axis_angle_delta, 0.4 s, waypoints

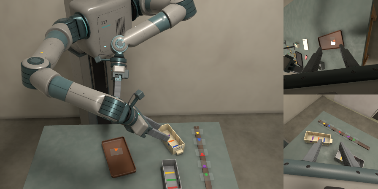R 752 -277 150, 20 68 -70, 96 -28 0, 60. L 523 -313 155, 42 -48 -77, -68 39 -61, 60. Camera 1381 -924 1000, -60 53 -60, 67 74 -2

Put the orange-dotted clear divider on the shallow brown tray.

done
